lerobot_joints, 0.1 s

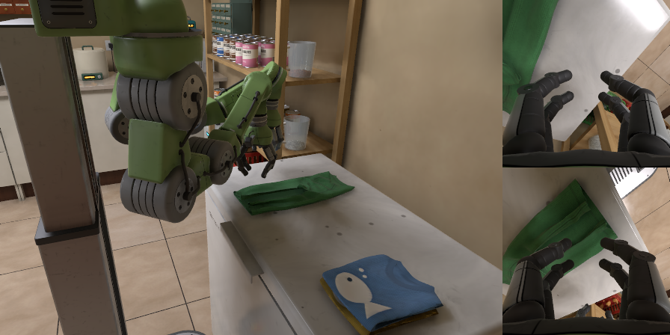R joints -46 -13 87 42 116 153 18, 379 115 101, 2 2 -100, -81 59 0, 40, tips 19 -28 147, 18 28 146, -18 28 146, -18 -28 147. L joints 8 -20 97 37 107 158 44, 472 272 103, -6 7 -100, -54 84 9, 40, tips 18 28 147, 18 -28 147, -18 -27 147, -18 28 147. Torso joints 690. Base. Camera 3 -798 560, 33 85 -42, 93 -36 1
{"right_j1.pos": -46.4, "right_j2.pos": -12.5, "right_j3.pos": 86.9, "right_j4.pos": 41.8, "right_j5.pos": 115.8, "right_j6.pos": 152.8, "right_j7.pos": 18.4, "right_grip.pos": 32, "right_thumb_x.pos": 18.8, "right_thumb_y.pos": -27.9, "right_thumb_z.pos": 146.6, "right_index_x.pos": 18.4, "right_index_y.pos": 28.2, "right_index_z.pos": 146.4, "right_middle_x.pos": -18.4, "right_middle_y.pos": 27.9, "right_middle_z.pos": 146.5, "right_ring_x.pos": -18.4, "right_ring_y.pos": -28.1, "right_ring_z.pos": 146.7, "left_j1.pos": 7.9, "left_j2.pos": -19.7, "left_j3.pos": 96.6, "left_j4.pos": 36.8, "left_j5.pos": 106.6, "left_j6.pos": 157.7, "left_j7.pos": 44.3, "left_grip.pos": 32, "left_thumb_x.pos": 18.3, "left_thumb_y.pos": 27.7, "left_thumb_z.pos": 146.8, "left_index_x.pos": 18.4, "left_index_y.pos": -28.2, "left_index_z.pos": 146.5, "left_middle_x.pos": -18.4, "left_middle_y.pos": -27.5, "left_middle_z.pos": 147.0, "left_ring_x.pos": -18.4, "left_ring_y.pos": 27.9, "left_ring_z.pos": 146.9, "t1.pos": 689.5, "forward.pos": 0.0, "left.pos": 0.0, "turn_left.pos": 0.0}

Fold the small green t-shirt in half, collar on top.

{"right_j1.pos": -46.1, "right_j2.pos": -14.9, "right_j3.pos": 87.9, "right_j4.pos": 43.1, "right_j5.pos": 116.5, "right_j6.pos": 151.8, "right_j7.pos": 15.9, "right_grip.pos": 32, "right_thumb_x.pos": 18.8, "right_thumb_y.pos": -28.1, "right_thumb_z.pos": 146.7, "right_index_x.pos": 18.4, "right_index_y.pos": 28.3, "right_index_z.pos": 146.4, "right_middle_x.pos": -18.4, "right_middle_y.pos": 28.4, "right_middle_z.pos": 146.5, "right_ring_x.pos": -18.4, "right_ring_y.pos": -27.6, "right_ring_z.pos": 146.7, "left_j1.pos": 6.8, "left_j2.pos": -23.9, "left_j3.pos": 96.6, "left_j4.pos": 42.1, "left_j5.pos": 105.2, "left_j6.pos": 159.4, "left_j7.pos": 35.4, "left_grip.pos": 31, "left_thumb_x.pos": 18.3, "left_thumb_y.pos": 27.8, "left_thumb_z.pos": 146.8, "left_index_x.pos": 18.4, "left_index_y.pos": -27.6, "left_index_z.pos": 146.9, "left_middle_x.pos": -18.4, "left_middle_y.pos": -27.8, "left_middle_z.pos": 147.1, "left_ring_x.pos": -18.4, "left_ring_y.pos": 28.0, "left_ring_z.pos": 146.9, "t1.pos": 689.5, "forward.pos": 0.0, "left.pos": -0.2, "turn_left.pos": 0.0}
